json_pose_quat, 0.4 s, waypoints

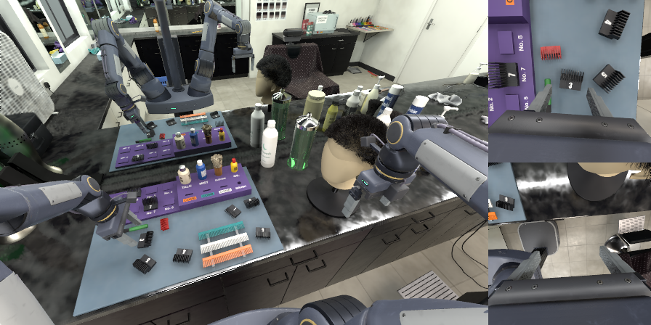R 261 -419 244, 0 0 -100, 0 -100 0, 110. L 478 215 68, -3 -26 -97, -99 11 0, 64. Base. Camera 51 -25 682, 71 -22 -67, -29 -96 0
{"right": {"position": [0.261, -0.419, 0.244], "rotation": [0.000, 1.000, 0.000, -0.001], "gripper": 0.110}, "left": {"position": [0.478, 0.215, 0.068], "rotation": [0.096, 0.662, -0.738, 0.088], "gripper": 0.064}, "base": [0.000, 0.000, 0.000]}

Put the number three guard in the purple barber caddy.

{"left": {"position": [0.474, 0.202, 0.025], "rotation": [0.102, 0.639, -0.757, 0.084]}}
